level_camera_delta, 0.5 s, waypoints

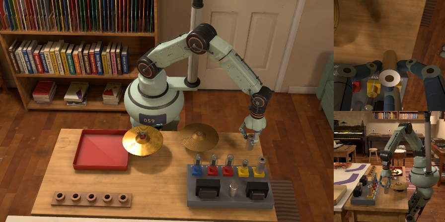R 392 1196 1123, -1 100 0, 90 1 -43, 29, tips 0 -22 146, 20 12 145, -19 11 145. Base. Camera 1348, 0 67 74, 100 0 0

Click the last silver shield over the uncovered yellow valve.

R483416449501507500485t500519491i476485486m523487486
